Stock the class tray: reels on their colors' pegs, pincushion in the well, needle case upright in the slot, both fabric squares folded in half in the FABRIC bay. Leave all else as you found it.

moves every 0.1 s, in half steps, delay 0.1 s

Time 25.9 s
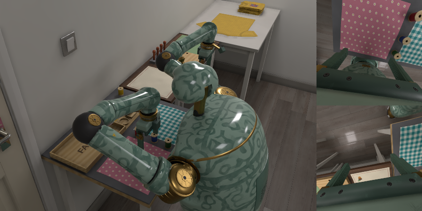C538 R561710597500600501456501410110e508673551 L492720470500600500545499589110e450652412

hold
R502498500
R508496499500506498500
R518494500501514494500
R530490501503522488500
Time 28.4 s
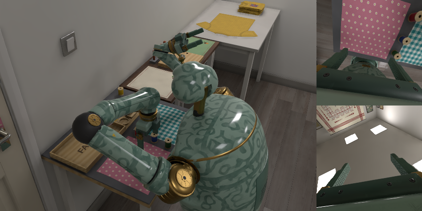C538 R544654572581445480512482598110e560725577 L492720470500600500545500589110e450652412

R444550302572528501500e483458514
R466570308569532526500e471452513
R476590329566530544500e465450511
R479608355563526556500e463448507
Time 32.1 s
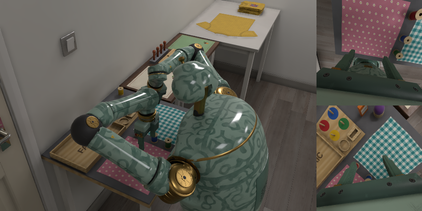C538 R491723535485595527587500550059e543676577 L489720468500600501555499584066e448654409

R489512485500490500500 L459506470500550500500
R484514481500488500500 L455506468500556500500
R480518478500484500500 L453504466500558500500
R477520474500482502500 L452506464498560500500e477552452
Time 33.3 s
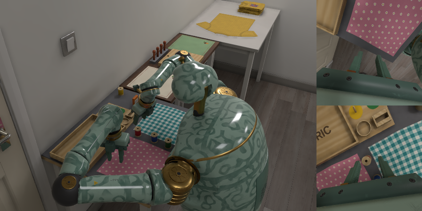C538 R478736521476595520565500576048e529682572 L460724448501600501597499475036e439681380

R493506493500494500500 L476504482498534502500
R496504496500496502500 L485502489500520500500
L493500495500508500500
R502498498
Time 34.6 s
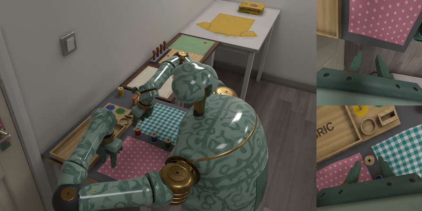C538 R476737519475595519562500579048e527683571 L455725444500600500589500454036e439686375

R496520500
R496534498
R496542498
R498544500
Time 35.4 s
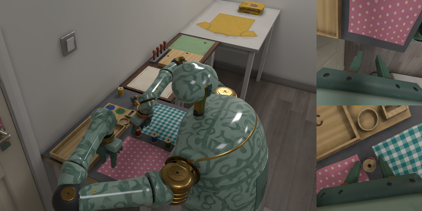C538 R475750519475595520562500579048e525691571 L455725444500600500589500454036e439686376

R502504500500500500460
R502498500500500500460
R500498500500500500460
R500498500500500500490
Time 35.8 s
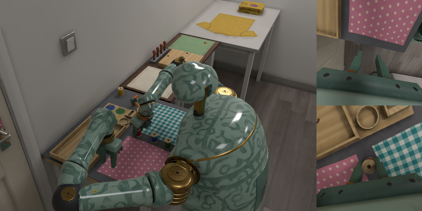C538 R475752519475595520562500579029e525692571 L455725444500600500589500454036e439686375

R502498500500500500490
R502486500500500500490
R500470500
R500448500
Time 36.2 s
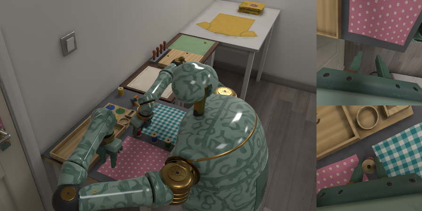C538 R475751519475595519562500579030e525692571 L455725444500600500589500454036e439686376

R496430504500502500500
R474436521500510500500
R446454541500520498500
R425476555498528498500
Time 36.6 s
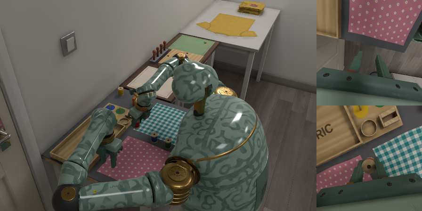C538 R473738521475595520564500577030e526684570 L455724444500600500589500454036e439686375

R414492564498532500500
R410500569500532502500
R408500571502534502500
R408500569502534502500
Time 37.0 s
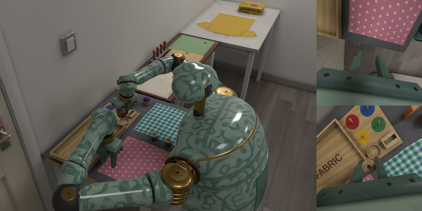C538 R452735536483596524581500558030e519683565 L455725444500600500589500454036e439686376

R410502569502532502500
R417502562502530502500
R429502553504526502500
R449500539504518504500 L502498498
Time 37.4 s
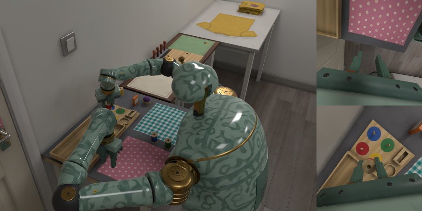C538 R436736549489596527592500539030e511684557 L455725444500600500589500454036e439686376

R470500525504510504500
R487500511502506502500
hold
hold
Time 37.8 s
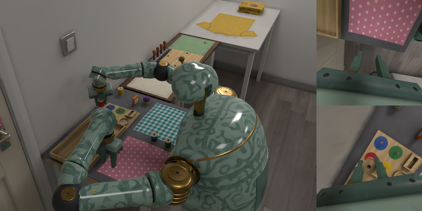C538 R428736555490595530595500530030e505685550 L455724444500600500589500454036e440686375

R500498500
hold
hold
R502510502
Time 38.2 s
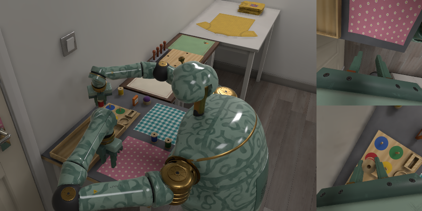C538 R428736555490595530595500530030e505685550 L455724444500600500589500454036e440686375

R502520502
R502526502
R502526502
R502524502
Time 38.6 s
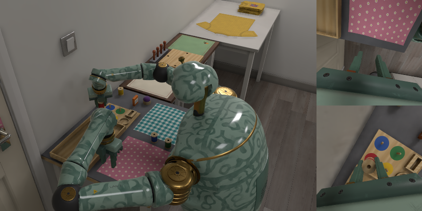C538 R428740555490595530595500530030e505688551 L455724444500600500589500454036e440686375

R502522500
R502524498
R502528500
R502528500
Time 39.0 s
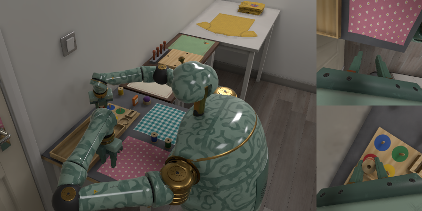C538 R428746555490595530595500530030e505692551 L455724444500600500589500454036e440686375

R502522500
R500510500
hold
hold
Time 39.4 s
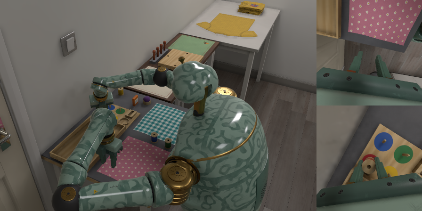C538 R428750555490595530595500530030e505693551 L455724444500600500589500454036e440686375

hold
R502502500500500500510
hold
R500500500
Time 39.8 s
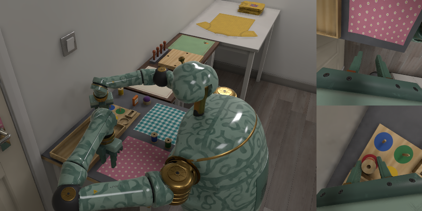C538 R428750555491595530595500530040e505694551 L455725444500600500589500454036e440686375

hold
R500490498
R502476500
R508456495500502500500
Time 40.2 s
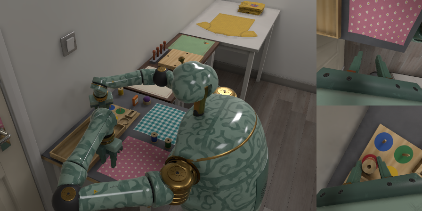C538 R428748555490595530595500530040e505692551 L455724444500600500589500454036e440686375

R521436488498506500500
R545442470498514500500
R578468449496526500500
R601492436496534500500
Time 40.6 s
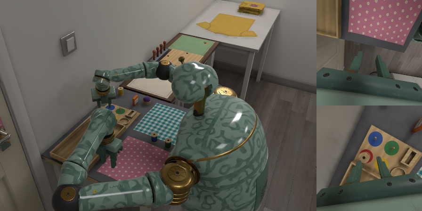C538 R438738549493595530598501520040e510685556 L455724444500600500589500454036e440686375

R608498432496536498500
R610500430496538496508
R608500430498538496500
R608500430498536498500
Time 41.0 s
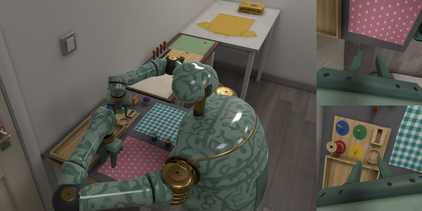C538 R458738536500596529600502496048e516684562 L455724444500600500589500454036e440686375

R610500430498536498500
R610500430498538496500
R610500430500538496500
R608500428502538496500e489510495
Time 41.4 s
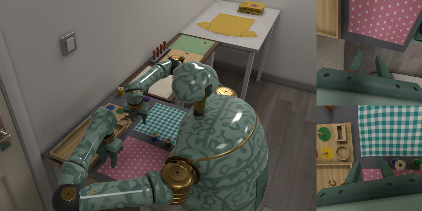C538 R481738521507596527595501469048e519686565 L455724444500600500589500454036e440686375

R608500428502538496500
R604500432502536496500
R597500439502532496500
R578500451502526496500
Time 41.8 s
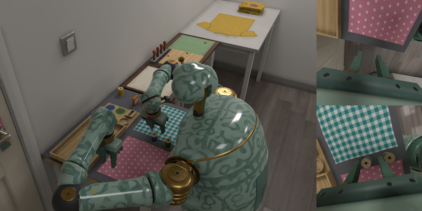C538 R503738507515595526584501445048e515690563 L455724444500600500589500454036e439686375

R553500465502518496500
R530500479500510498500
R513500491
hold
